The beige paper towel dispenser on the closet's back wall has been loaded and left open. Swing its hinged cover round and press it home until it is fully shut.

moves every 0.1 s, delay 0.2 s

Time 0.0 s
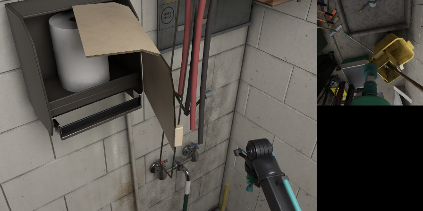C535 R584732453500600500577500564040e589692430

hold
R499498500501500501500
R497496499502501503500
R494492498503502506500
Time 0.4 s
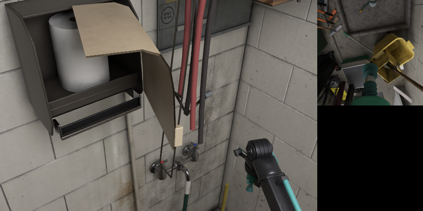C535 R584731453500600500577500564040e589692430

R490488497504504510500
R487483495505505514500
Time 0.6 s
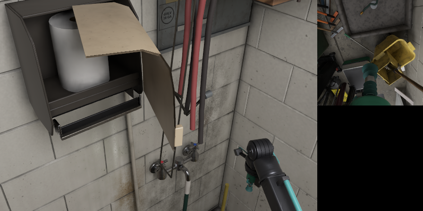C535 R583731452497600502577501563040e589691429

R485478494506506517500
R483474494505507518500
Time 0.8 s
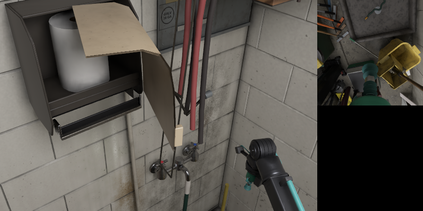C535 R580727452486599506579507560040e591688426

R482472494503507518500
R481471493502506519500
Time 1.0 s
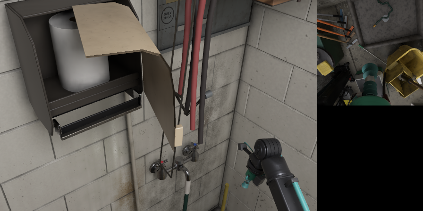C535 R576721450474596511581515557040e593685422

R481470492501505519500
R480467491499505520500
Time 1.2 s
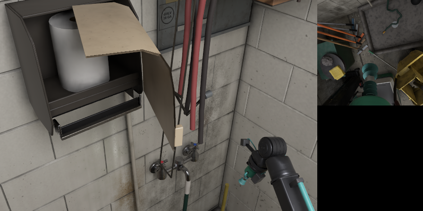C535 R572715449462591514581525553040e595681420

R479464491497505520500
R479463491496504520500
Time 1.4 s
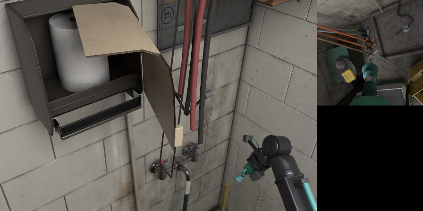C535 R568708447450585516578536551040e596678417

R478461490495503519500
R478459489493502519500
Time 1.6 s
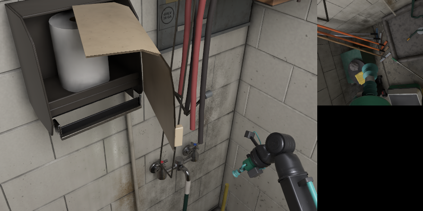C535 R564701445439578516574548547040e597674416

R476457488492501519500
R476456488492500519500
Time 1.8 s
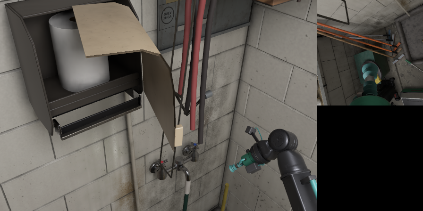C535 R559692443430570513567560543040e597670415

R475455487491499518500
R475455487490498518500
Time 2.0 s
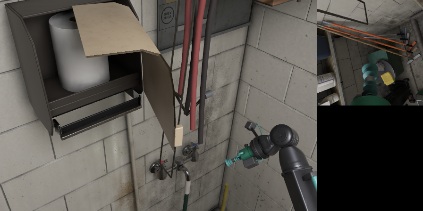C535 R554683440421560510559571539040e596666414

R474453487489497518500
R473453486489496516500
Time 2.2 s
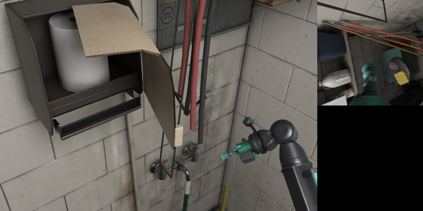C535 R548673438413550505548580535040e595662414

R471452486489495516500
R469452485488494516500
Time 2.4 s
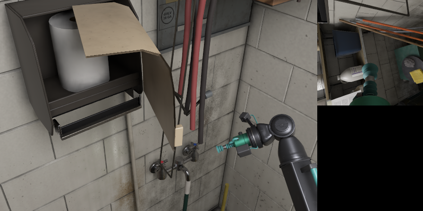C535 R543664435408540499538588529040e592657414

R469454485488493515500
R469456486488492514500
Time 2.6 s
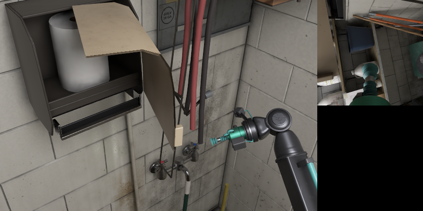C535 R538656433405531494529593525040e590655415

R467459486487492513500
R469467488488492511500
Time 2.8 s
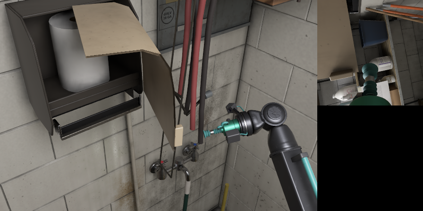C535 R532646430403520487518597518040e585651415

R473475490490493508500
R480484493493495506500
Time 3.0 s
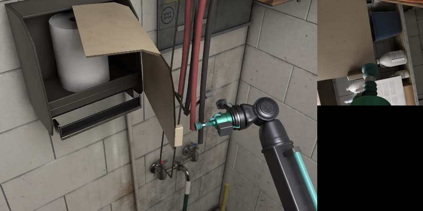C535 R523637426403508478507600507040e576646417

R487491495496497504500
R493496497497498502500
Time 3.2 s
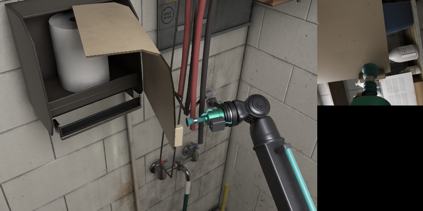C535 R519633425403503474502600502040e572645417

R497499500
hold
